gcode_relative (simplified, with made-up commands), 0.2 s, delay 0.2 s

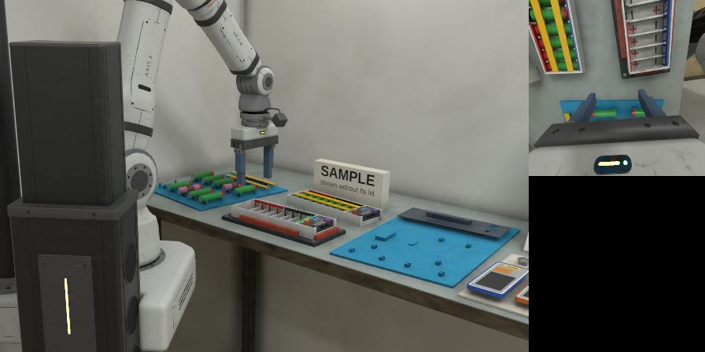R 389 -222 895, -1 0 -100, -77 64 0, 77. Camera -1035 -352 1257, 97 7 -25, 8 -100 1

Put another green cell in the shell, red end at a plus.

G91 G1 X43.8 Y30.0 Z1.7 A0.1 B0.1 C-1.2 S76.9
